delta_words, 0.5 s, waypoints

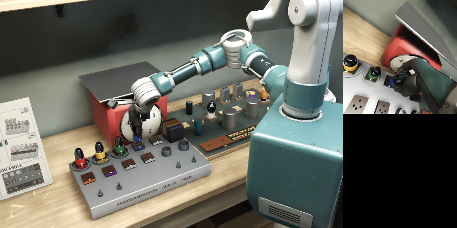R -138 656 1049, 1 100 0, -33 0 94, 23, tips 15 27 125, 24 66 126, 6 64 125, -10 43 56, -22 42 51. Base. Camera 779, -1 49 87, 100 3 0

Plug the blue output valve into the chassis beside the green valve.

R down 10 away 1 tipaway 0 close 15t502518495i498490497m500494497r500499500l501499501 B500500500
